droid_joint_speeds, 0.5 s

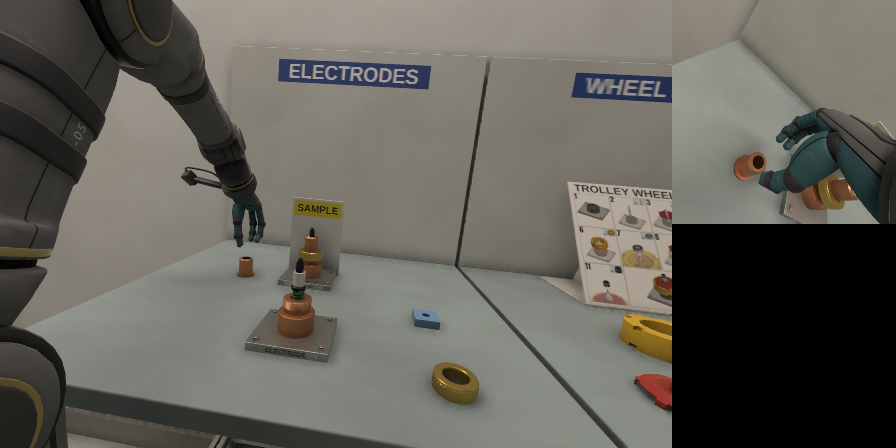R joints 7 18 17 93 -27 37 35, 575 47 932, -1 0 -100, 99 -17 -1, 40, tips 13 13 105, 20 65 105, 5 66 105. Torso joints 437. Base. Camera -30 -207 1087, 98 11 -17, 12 -99 9

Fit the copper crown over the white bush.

[-0.02, 0.02, -0.02, 0.02, -0.03, -0.03, 0.03, 0.50, 0.000, 0.000, 0.000, 0.000, 0.000, 0.000, 0.000, 0.000, 0.000, 0.000, 0.000, 0.000, 0.000]
